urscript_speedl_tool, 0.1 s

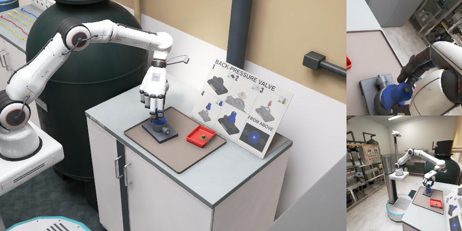R -42 1081 1512, 0 100 0, -21 0 -98, 44, tips 22 33 176, 33 99 178, 9 99 178, -14 56 92, -30 55 83. Camera 2055, 1 59 81, 100 -2 0

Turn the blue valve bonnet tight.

speedl(in_tool([0.004, -0.001, -0.001, 0.01, 0.00, -2.03]), a=5)
rq_move(172)
set_thumb([0.000, 0.000, 0.000])
set_index([0.000, 0.000, 0.000])
set_middle([0.000, 0.000, 0.000])
set_ring([0.000, 0.000, 0.000])
set_little([0.000, 0.000, 0.000])
